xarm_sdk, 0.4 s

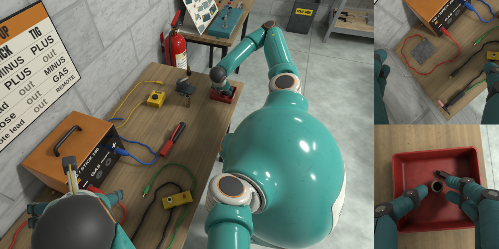R 363 -375 34, 7 -53 -85, -99 -13 0, 23, tips 0 -20 145, 12 19 146, -12 20 147. L 297 446 423, 60 -10 -80, -55 -77 -31, 126, tips 0 75 145, 12 -74 147, -12 -74 147. Base. Camera 31 453 840, 36 -52 -78, -84 -54 -3
right.set_servo_cartesian([363.4, -374.8, 33.9, 179.7, -32.0, -82.3])
right.set_gripper_position(156)
right.move_thumb(0.0, -20.5, 145.3)
right.move_index(11.5, 19.4, 146.4)
right.move_middle(-11.5, 20.1, 146.6)
left.set_servo_cartesian([297.4, 446.0, 423.3, -158.5, -31.2, -47.0])
left.set_gripper_position(850)
left.move_thumb(0.0, 75.2, 145.4)
left.move_index(11.5, -74.1, 146.5)
left.move_middle(-11.5, -74.1, 146.5)
base.move(0.0, 0.0, 0.0)

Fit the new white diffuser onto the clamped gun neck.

right.set_servo_cartesian([363.4, -316.0, 100.7, 172.1, -24.9, -64.1])
right.set_gripper_position(180)
right.move_thumb(0.0, -22.6, 145.9)
right.move_index(11.5, 21.7, 146.9)
right.move_middle(-11.5, 21.8, 146.6)
left.set_servo_cartesian([297.5, 446.3, 422.9, -158.5, -31.2, -47.0])
base.move(-0.1, -0.1, 0.0)
